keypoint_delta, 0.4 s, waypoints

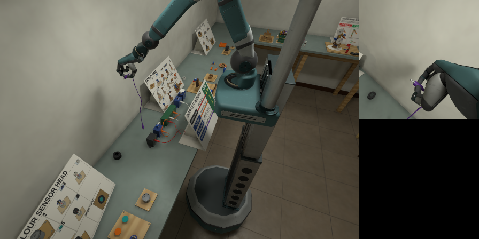R -270 538 856, -14 99 -9, -95 -11 28, 0, tips 18 35 106, 19 55 108, 6 45 63. Base. Camera 1043, 0 70 72, 100 0 0

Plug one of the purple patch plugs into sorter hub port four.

R496501507499499497508501495t502509496i502490494m500500500 B500500500
